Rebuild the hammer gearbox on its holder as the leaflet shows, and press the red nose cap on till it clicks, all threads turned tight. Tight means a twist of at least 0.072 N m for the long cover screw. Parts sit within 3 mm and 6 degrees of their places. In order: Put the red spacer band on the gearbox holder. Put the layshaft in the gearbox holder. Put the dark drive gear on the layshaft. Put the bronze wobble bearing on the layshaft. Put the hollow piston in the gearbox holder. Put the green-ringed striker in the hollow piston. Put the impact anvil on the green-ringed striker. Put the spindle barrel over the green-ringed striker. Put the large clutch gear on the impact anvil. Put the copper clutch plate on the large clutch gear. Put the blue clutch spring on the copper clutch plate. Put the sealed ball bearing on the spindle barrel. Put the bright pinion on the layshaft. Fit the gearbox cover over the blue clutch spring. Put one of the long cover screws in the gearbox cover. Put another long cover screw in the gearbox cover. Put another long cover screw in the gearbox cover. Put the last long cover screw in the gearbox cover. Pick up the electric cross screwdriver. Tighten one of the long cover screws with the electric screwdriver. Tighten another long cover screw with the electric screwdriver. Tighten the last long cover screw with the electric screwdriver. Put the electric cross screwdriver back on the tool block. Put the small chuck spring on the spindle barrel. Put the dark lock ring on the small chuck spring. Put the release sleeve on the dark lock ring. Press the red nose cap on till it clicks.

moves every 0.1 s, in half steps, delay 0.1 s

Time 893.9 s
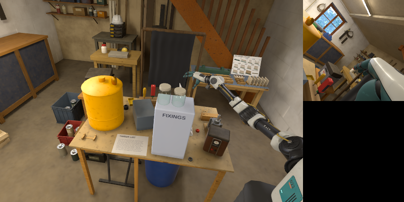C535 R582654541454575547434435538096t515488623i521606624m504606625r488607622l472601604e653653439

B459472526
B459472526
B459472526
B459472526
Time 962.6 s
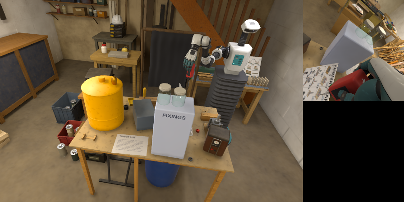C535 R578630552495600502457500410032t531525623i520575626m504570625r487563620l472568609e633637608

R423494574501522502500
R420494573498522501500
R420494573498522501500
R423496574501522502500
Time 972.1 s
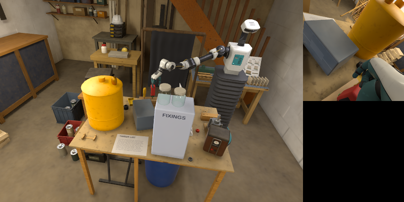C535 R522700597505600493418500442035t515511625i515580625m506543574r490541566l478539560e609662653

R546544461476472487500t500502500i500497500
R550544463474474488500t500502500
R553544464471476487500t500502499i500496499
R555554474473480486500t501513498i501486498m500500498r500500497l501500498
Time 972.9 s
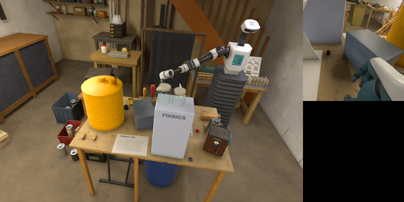C535 R542725586531589467437493423022t515521624i515572625m506544574r490540565l479539559e611669658

R545590548495506484500
R538576545496508486500
R532560539500508488500
R523534523500504493500
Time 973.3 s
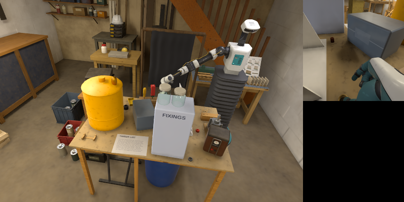C535 R549744595538584463433498426025t515519624i515574626m506544574r490540566l479539559e613676666

R513510511
hold
R505494501500500500500
hold
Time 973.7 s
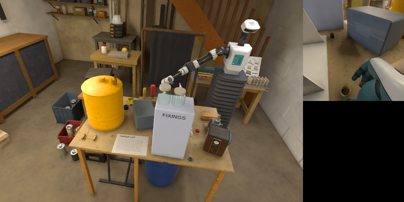C535 R551747597540584462432500427025t515519624i515574626m506544574r490540566l479539559e614677668

hold
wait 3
R506492499
hold
R505494501
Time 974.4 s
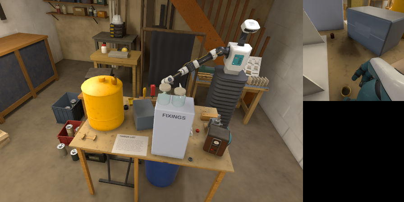C535 R551747596540583462432500427025t515519624i515574626m506544574r490540566l479539559e614677667

hold
hold
R510512497
R514530492
R517536485503502501500
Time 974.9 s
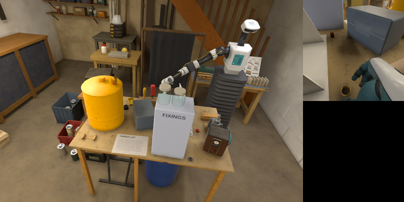C535 R552749596540583462432500427025t515519624i515574626m506544574r490540566l479539559e615677666

R516528488e505484430
R515514494501500502500e501480443
Re499486470
hold
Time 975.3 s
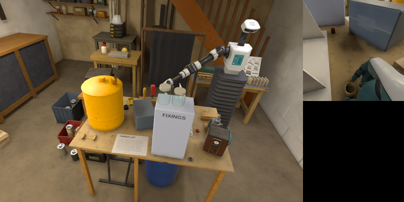C535 R553755594540584463432500427025t515519624i515574626m506544574r490540566l479539559e616675653

hold
R508494502500500500500
hold
hold
Re499496494
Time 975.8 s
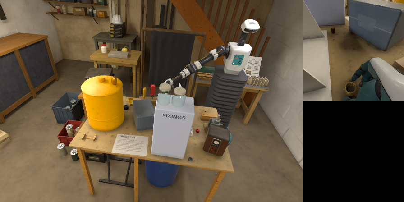C535 R553755594540584463432500427025t515519624i515574626m506544574r490540566l479539559e616675653

R508494502
hold
hold
Rt500506500i500494500
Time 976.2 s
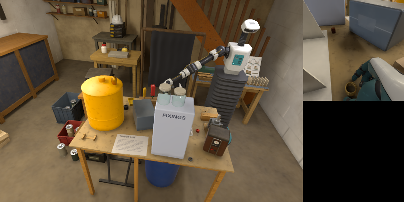C535 R554755594540584463432500427025t515519624i515574626m506544574r490540566l479539559e616674652

hold
R508494502t500506500i500494500
Rt500505500i500494500
Rt499504500i500494500
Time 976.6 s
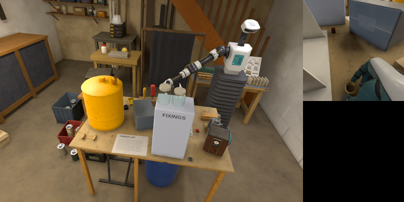C535 R554755594540584463432500427017t516525624i515569626m506544574r490540566l479539559e616674651

Rt499504500i500493500
Rt500502499i501495499
Rt500507498i501492497m500499498r500500499l500500499
Rt501509498i501490497m500500497r500500497l500500497
Rt500506499i500495499m500500497l501500497
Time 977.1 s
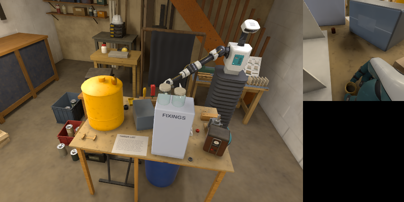C535 R554755594540584463432500427014t515526624i515565626m506544574r490540566l479539559e616674651

R505488501t500505499m500500497r500500497
R504480502t500507499i501495499m500500497r500500497l500500498
R508470502t500505499i501496499m500500497
R511468498i501495499r500501498l500501498
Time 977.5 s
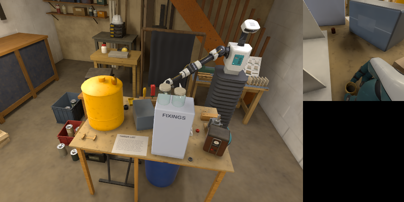C535 R553754594540584463432500427014t516526624i515565626m507544570r490540562l479539556e615671649

R509472499t500505499
Rm500500499
hold
hold
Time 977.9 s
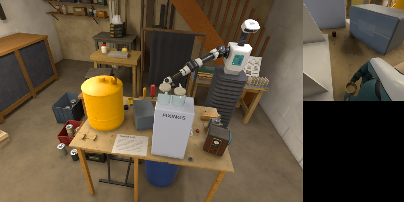C535 R554750593539584462432499427014t516526625i515566626m507544568r490541560l479540554e613662642

hold
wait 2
R505494504
hold
hold
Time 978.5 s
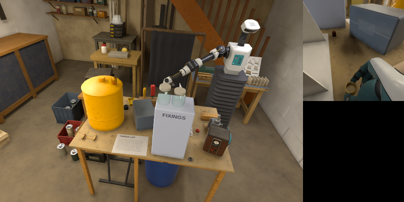C535 R554750594540584463432500427014t516526625i515566626m507544567r490541560l479540554e613662643

hold
R501480490499498503500
R495464475496496505500
R491452466494496506500
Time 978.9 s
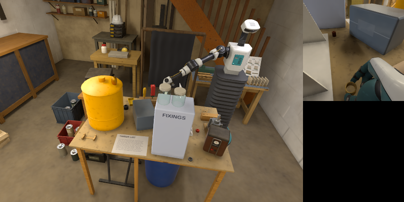C535 R553749593539584463432499427014t516526625i515566626m507544567r490541560l479540554e613661642

R488442456494496506500
R487432452495496503500
R487426452495496503500
R487414452
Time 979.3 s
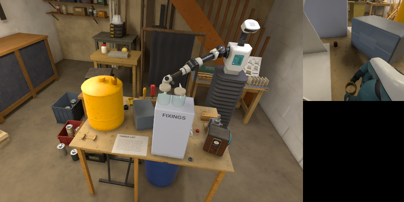C535 R550739585538584461434495425014t516526625i515566626m507544567r490541560l479540554e613658641

R487404452497500499500
R487396454498502497500
R487392459499504498500
R487388466499506498500
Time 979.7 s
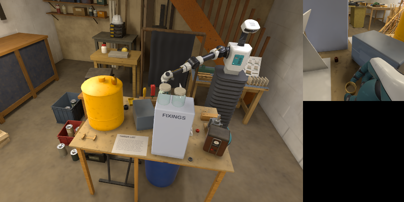C535 R546721574539583459435494425014t516526625i515566626m507544567r490541560l479540554e612651637

R487384470500508496500
R485384479501510495500
R486384485502510496500
R488384491501512497500
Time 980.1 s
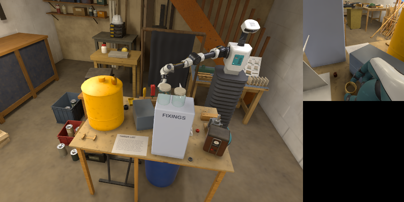C535 R542699567539582457430496428014t516526625i515566626m507544567r490541560l479540554e612639634

R488388496501512497500
R491398501501512497500
R494412506501512497500
R497430507499510498500
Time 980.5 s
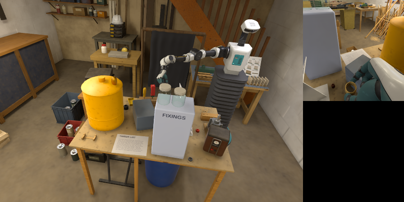C535 R538677565537581455424498434014t516526625i515566626m507544567r490541560l479540554e612628633

R500450507500506500500
R503472505
hold
hold
